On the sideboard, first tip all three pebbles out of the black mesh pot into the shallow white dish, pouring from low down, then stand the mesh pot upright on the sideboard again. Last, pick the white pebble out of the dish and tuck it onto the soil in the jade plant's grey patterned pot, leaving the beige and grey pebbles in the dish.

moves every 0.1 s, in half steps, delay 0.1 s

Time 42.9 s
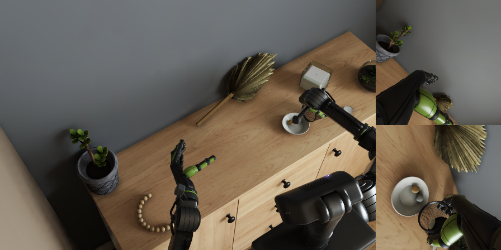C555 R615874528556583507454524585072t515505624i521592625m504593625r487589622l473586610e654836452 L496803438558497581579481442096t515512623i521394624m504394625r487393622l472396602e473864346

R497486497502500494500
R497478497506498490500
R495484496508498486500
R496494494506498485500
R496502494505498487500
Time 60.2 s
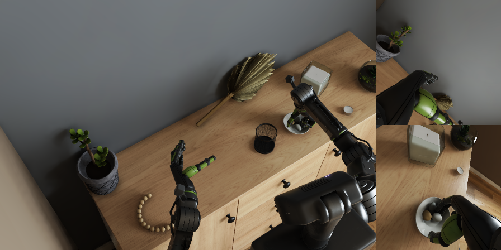C555 R596884518465593488587537531052t515513624i524580625m506580625r490540566l479539559e634846455 L496803438558497581579481442096t515512623i521394624m504394625r487393622l472396602e473864346

R499498497t500509500i500492500m500492500
R495500496t500513500i500488500m500489500
R491502496i500488500m500489500
R491502496t500511500i500488500m500489500
R491500496t500501500i500499500m500499500
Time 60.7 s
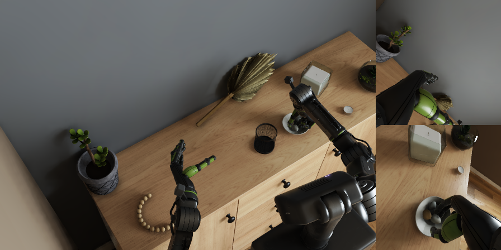C555 R595885518465593488587537531026t515526624i524567625m506568625r490540566l479539559e633847455 L496803438558497581579481442096t515512623i521394624m504394625r487393622l472396602e473864346

R491498496t500499500i500499500m500499500
R491498496t500501500i500499500m500499500
R489500495t500505499i500496499m500496499r500500499
R489500495t501508498i500495499m500495499r500500497l500500498
R489498495t501508498i499495499m500496499l500500497
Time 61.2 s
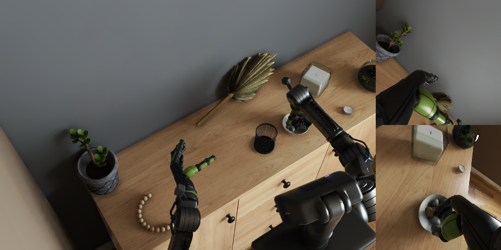C555 R592886517465593488587537531020t515529624i524563625m506565625r490540566l479539559e632847455 L496803438558497581579481442096t515512623i521394624m504394625r487393622l472396602e473864346

R491498496t501507498m500497499r500500497
R491500496t500505499i499497499m500497499r500500497l501500497
R491500496t500505499i500497499m500497499r500500497
R491500496t500502500i500498500m500498500r500500497l501501498
R489500495t500499501i500500501m500500501r500501497l500501498
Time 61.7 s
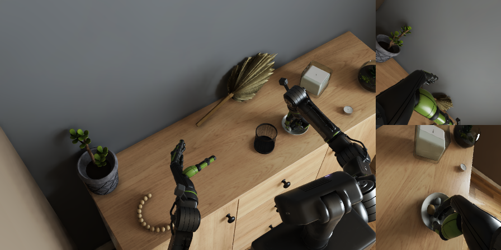C555 R590886517465593488587537531007t516537622i523559624m506560624r490540561l479539555e630848455 L496803438558497581579481442096t515512623i521394624m504394625r487393622l472396602e473864346

R487500495r500501498
R487500495r500501499
R489498495r500502499
R491494496t499498500i501501500
Ri501499500m500499500
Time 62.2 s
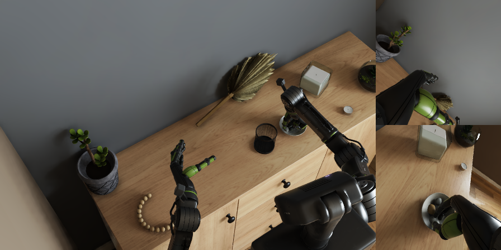C555 R587885516465593488587537531009t516536623i523559625m506561625r490542558l479540553e628848455 L496803438558497581579481442096t515512623i521394624m504394625r487393622l472396602e473864346

R497496497t499498501r499500501l500500501
Rt499496502i500503501m500501501r500498507l500499506
hold
Ri500504501r500499505
Ri500503500r500500502
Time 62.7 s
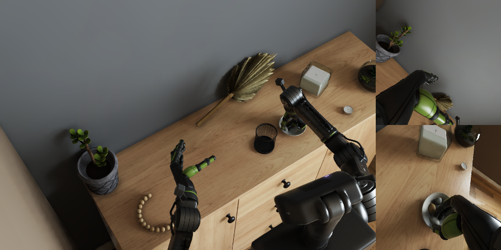C555 R586885516465593488587537531015t515531625i523562626m506562626r490540565l479539559e628848455 L496803438558497581579481442096t515512623i521394624m504394625r487393622l472396602e473864346

hold
hold
R501494498t500507500i500495500m500495500
R502492496
R502490496t500507500i500494500m500494500
